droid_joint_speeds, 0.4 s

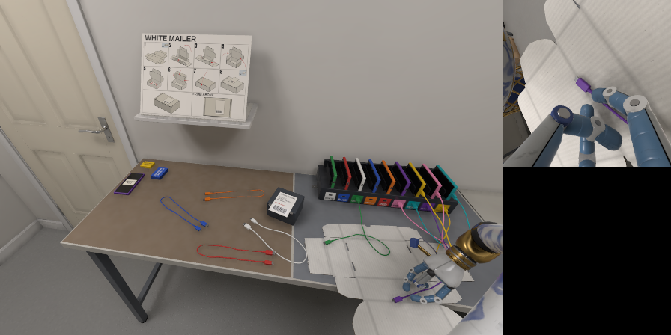R joints 51 52 15 80 3 82 25, 412 -238 38, -25 52 -82, 35 -74 -57, 23, tips 0 28 102, 13 8 146, -13 8 147. Torso joints 532. Base. Camera 26 166 721, 79 13 -60, 17 -99 0

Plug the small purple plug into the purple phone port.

[-0.01, -0.03, 0.00, 0.17, 0.00, -0.18, -0.01, 0.84, 0.000, 0.000, 0.002, 0.000, 0.000, 0.000, 0.000, 0.000, 0.000, 0.000, 0.000, 0.000, 0.000]
